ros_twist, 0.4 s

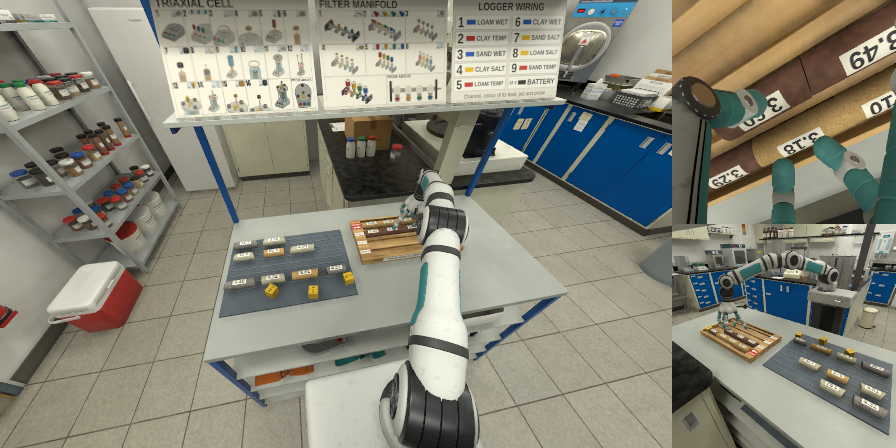R 752 -333 948, 14 0 -99, 99 6 14, 47, tips 0 -33 147, 100 -33 139, 18 25 147, -18 24 146, -106 -34 135. Base. Camera 26 169 1664, 72 -14 -68, -18 -98 0

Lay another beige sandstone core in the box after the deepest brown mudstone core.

twist: {linear: {x: -0.015, y: 0.252, z: 0.009}, angular: {x: -0.15, y: 0.08, z: 1.21}}
gripper: {position: 0.053}
thumb: {thumb_x: 0.000, thumb_y: -0.008, thumb_z: 0.000}
index: {index_x: 0.018, index_y: -0.005, index_z: -0.016}
middle: {middle_x: 0.002, middle_y: 0.006, middle_z: 0.000}
ring: {ring_x: -0.005, ring_y: 0.007, ring_z: -0.001}
little: {little_x: -0.006, little_y: -0.001, little_z: -0.006}
cmd_vel: {linear: {x: 0.000, y: 0.000}, angular: {z: 0.000}}
